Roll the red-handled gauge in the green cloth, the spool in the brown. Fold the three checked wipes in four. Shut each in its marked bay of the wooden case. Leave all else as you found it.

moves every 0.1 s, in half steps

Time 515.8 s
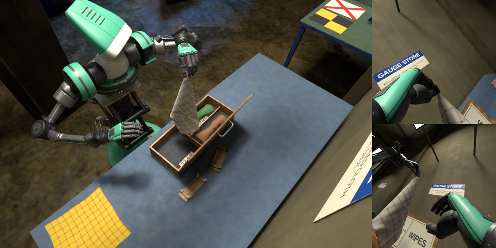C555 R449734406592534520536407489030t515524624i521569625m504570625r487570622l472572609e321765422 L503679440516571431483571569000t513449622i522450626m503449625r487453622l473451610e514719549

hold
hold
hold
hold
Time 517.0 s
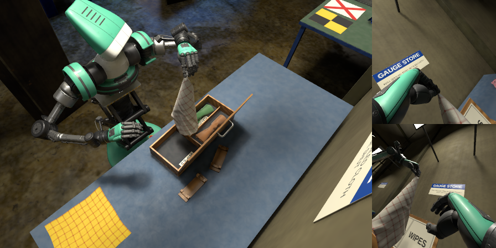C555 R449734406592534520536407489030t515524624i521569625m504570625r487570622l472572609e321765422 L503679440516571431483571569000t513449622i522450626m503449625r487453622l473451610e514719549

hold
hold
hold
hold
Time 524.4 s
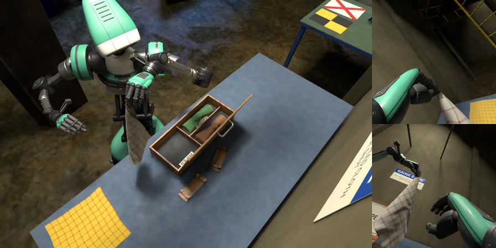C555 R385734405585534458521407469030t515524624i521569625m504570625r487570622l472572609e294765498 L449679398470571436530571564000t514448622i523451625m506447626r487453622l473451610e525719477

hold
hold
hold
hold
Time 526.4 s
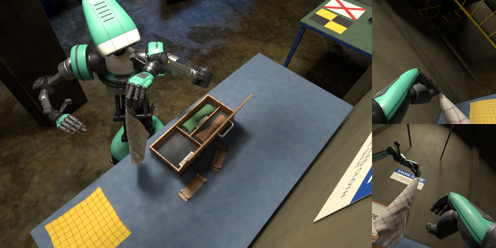C555 R385734405585534458521407469030t515524624i521569625m504570625r487570622l472572609e294765498 L449679398470571436530571564000t514448622i523451625m506447626r487453622l473451610e525719477

Re507512499
Re516528500
Re526538500
Re530542499
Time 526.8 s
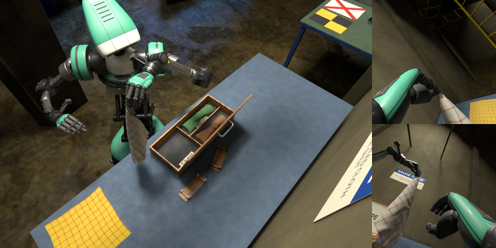C555 R385735405585534458521407469030t515524624i521569625m504570625r487570622l472572609e297769498 L449679398470571436530571564000t514448622i523451625m506447626r487453622l473451610e525720477

Re536544500
Re540548499
Re546550496
Re553552496
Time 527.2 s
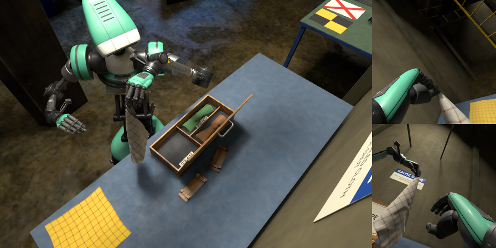C555 R385734405585533458521407469030t515524624i521569625m504570625r487570622l472572609e305779497 L449679398470571436530571564000t514448622i523451625m506447626r487453622l473451610e525719477

R500500500t500498500i500503500m500502500r500503500l500503500e555548494
R504502499503500497500e540532496 L499500498501498502500
R507504499507502497500t500498500l500502500e520516499 L498502494503496503500
R513508497511504494500 L498502488502492506500
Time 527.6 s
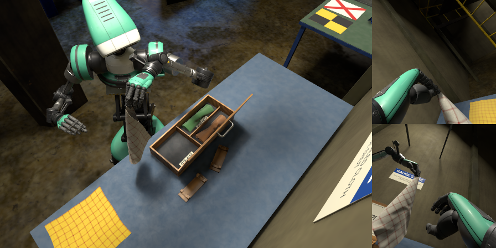C555 R386735405585533459520408467034t515522624i521572625m504571625r487573622l472574609e314786497 L449680398470571436528570565000t513448622i523451625m506447626r487453622l473451610e525719476

R517512496515506490500 L498506481502488509500
R523516494518508488500 L495508478504484512500
R525516493523508487500 L496508475507484512500
R527518491523508487500 L496508475507482512500
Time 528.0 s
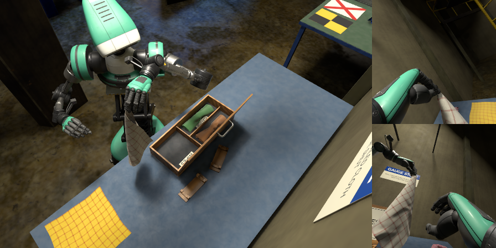C555 R390738404585532459511412454035t515522624i521572625m504572625r487573622l472574609e311784498 L448681394471571436516570570000t513448622i523451625m506447626r487453622l473451610e523719474

R527518491523508487500 L497510474506482513500
R526518494521508485500e470470491 L497508474506482513500
R527516496521508485500e524522498 L497510474506482513500
R526516494523508484500e582572509 L497508477504482512500
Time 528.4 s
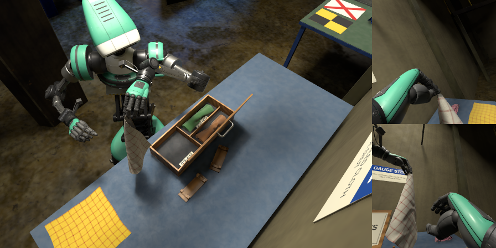C555 R396742402586530459500420441035t515522624i521572625m504572625r487573622l472574609e307781497 L448683388473571435501567574000t513448622i523451625m506447626r487453622l473451610e519719470

R525518490524508486500e607582514 L497508477504482512500
R527520491523508487500e607570514 L498510476507482512500
R527518491523510487500e601556514 L496510475507484512500
R525518493523510487500e597544515 L496510475506484513500
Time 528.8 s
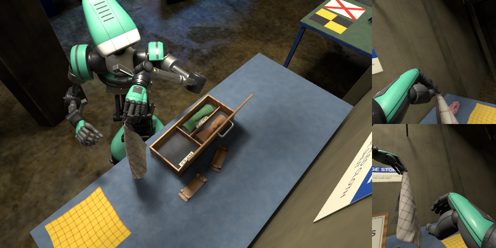C555 R401745401587528459488431429035t515522624i521572625m504572625r487573622l472574609e328795499 L447685383474572435486563576000t513448622i523451625m506446626r487453622l473451610e515718466

R526518494523508487500 L496508475506482513500
R526518494523508487500 L496508475506482513500
R528518493523508487500e570516510 L496508475506482511500
R528516493521508485500e555510507 L496508475506482511500
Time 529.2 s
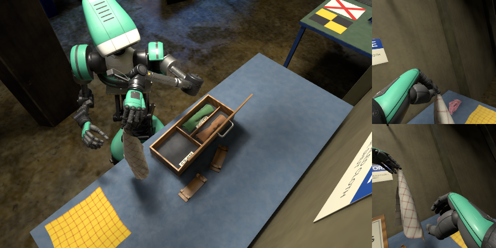C555 R406749399587526458478445419035t515522624i521572625m504572625r487573622l472574609e345800502 L447687378475572435470558576000t513448622i523452625m506446626r487453622l473451610e510718463

R528516493521508485500e545506505 L496508475506482513500
R525518493523508487500e543504506 L496508475506482513500
R526518494523508487500e542502504 L497508474506482513500
R526518494523508487500e539502504 L496508475504482512500
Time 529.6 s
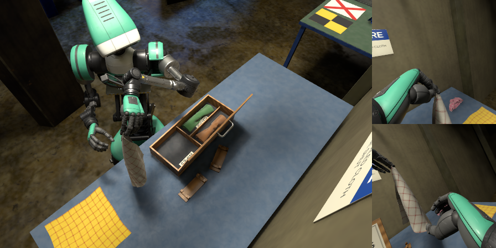C555 R412753397587524457468461414035t515522624i521572625m504572625r487573622l472574609e354801503 L446689372477572435456552573000t513448622i522452625m506446626r487453622l473451610e505717459

R528518493523508487500e537502501 L496510475506484511500
R528516493523508487500e536500500 L496508475507484512500
R528518493523508487500e533498499 L497508474506482513500
R526516494521508485500e529498497 L497508477506482513500
